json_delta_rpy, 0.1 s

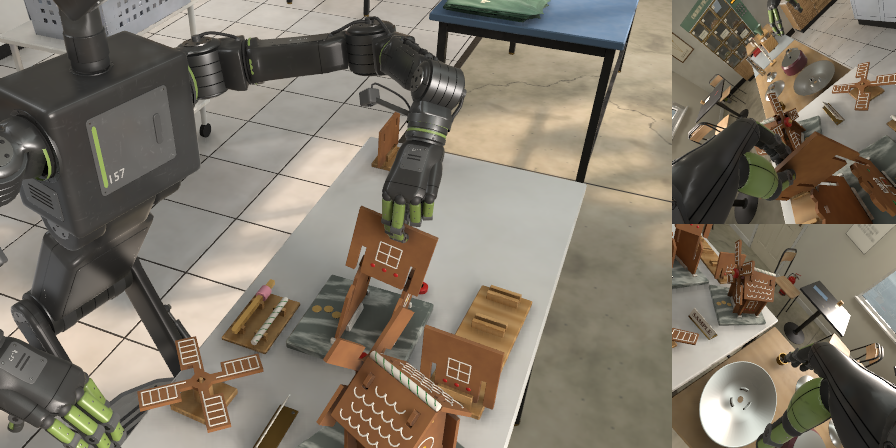R 462 -410 281, -1 -1 -100, 87 50 -1, 96, tips 15 -12 123, 21 106 124, 4 106 125, -13 107 122, -28 104 102. L 553 125 281, 5 -2 -100, -24 97 -3, 2, tips 15 -37 124, 23 -54 125, 6 -54 125, -10 -42 56, -22 -42 51. Base. Camera 1018 -634 954, -49 63 -60, 79 61 0

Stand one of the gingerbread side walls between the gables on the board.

{"right": {"position": {"x": 0.2, "y": 0.3, "z": 0.0}}, "left": {"position": {"x": -1.1, "y": 0.2, "z": -6.3}, "grip": 0.00}}
